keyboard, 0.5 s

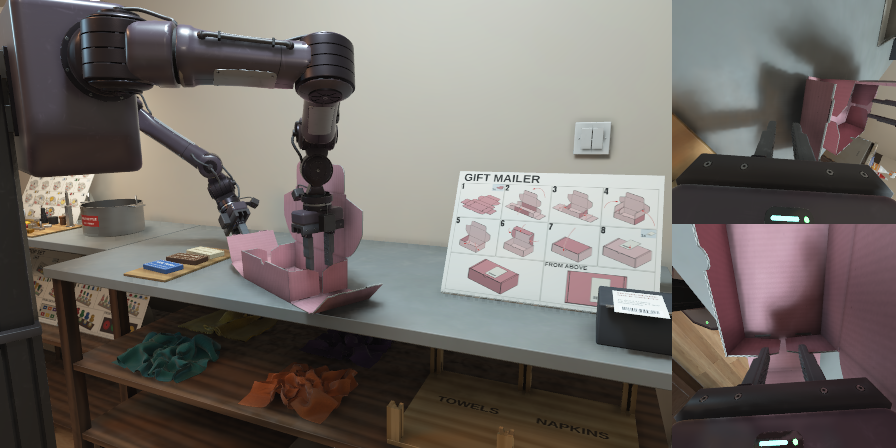R -43 297 1088, 1 100 1, 79 -1 61, 41. L -259 330 1394, 42 75 -51, 44 -66 -61, 22. Base. Camera 378, 0 19 98, 100 2 0

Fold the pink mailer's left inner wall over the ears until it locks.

R> a1 z2 L> d41 r36 s62 k3 q7 l11 z28
